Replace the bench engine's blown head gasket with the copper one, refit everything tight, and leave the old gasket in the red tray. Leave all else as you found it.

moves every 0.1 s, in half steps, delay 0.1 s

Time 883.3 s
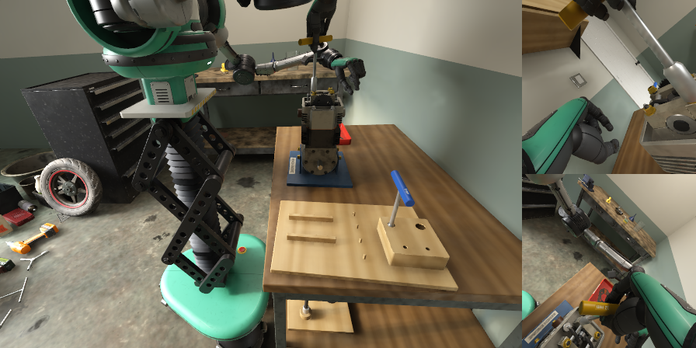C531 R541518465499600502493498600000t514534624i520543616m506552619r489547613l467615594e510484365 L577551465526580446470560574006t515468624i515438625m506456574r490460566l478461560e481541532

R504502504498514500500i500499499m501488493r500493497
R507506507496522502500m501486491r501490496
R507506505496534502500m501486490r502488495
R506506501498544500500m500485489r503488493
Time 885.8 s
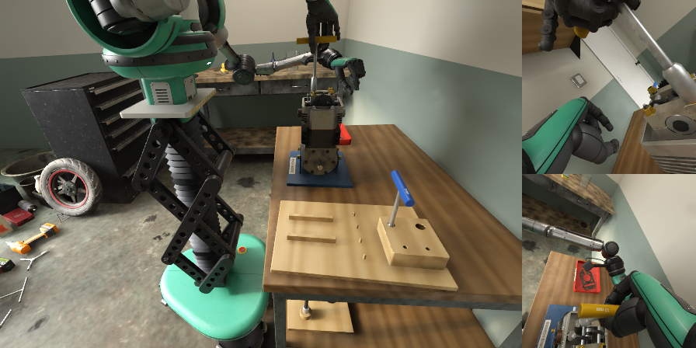C531 R543519467496600501555501584009t517528624i519551621m504554618r487552617l467615594e508473363 L577551465526580446470560574006t515468624i515438625m506456574r490460566l478461560e481541533

Rt507469499i498519505m500518507r499519505
Rt497477495i500520504m500519506r500519504
Rt491483494i502520502m500520504r500520502
Rt492489496i503521500m500520502r501520500
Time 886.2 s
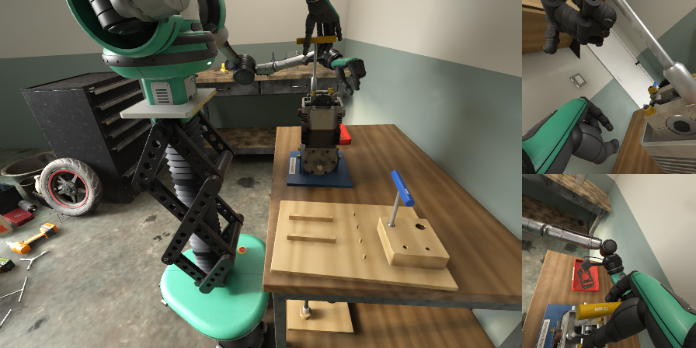C531 R543520466496600501557501582074t522487623i517575627m504577626r486576624l467615594e508473363 L577551465526580446470560574006t515468624i515438625m506456574r490460566l478461560e481541533

Ri503521498m500521500r500520499
Ri503520496m500521498r500520497
Ri502520495m500521497r499520495
Rm500521495r499520493
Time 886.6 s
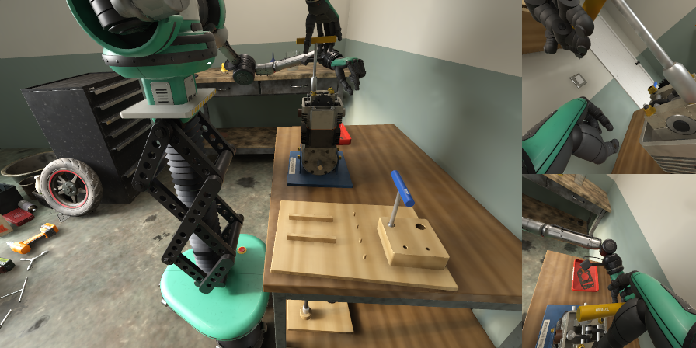C531 R543520466496600501557501582096t516479620i521602624m504604627r486603622l467615594e508473363 L577551465526580446470560574006t515468624i515438625m506456574r490460566l478461560e481541533

Ri501510497m500520493r499519492
Ri501507497m500517493r499514493
Rm500512495r500510495
R500496500m500507497r500506497
